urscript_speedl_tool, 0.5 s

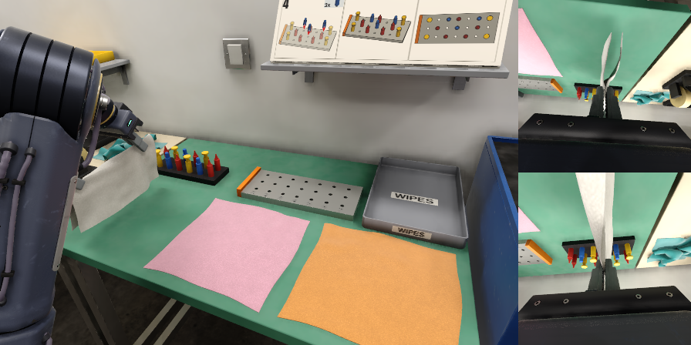R -309 308 707, 24 82 52, -90 0 43, 2. L -387 307 542, 29 75 59, -90 1 43, 3. Base. Camera 451, -3 49 87, 100 7 0

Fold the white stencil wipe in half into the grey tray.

speedl(in_tool([0.000, -0.001, 0.000, 0.00, 0.00, 0.00]), a=5) # right
rq_move(255) # right
speedl(in_tool([0.000, -0.002, 0.000, 0.00, 0.00, 0.00]), a=5) # left
rq_move(254) # left
set_base([0.007, -0.143, 0.000])
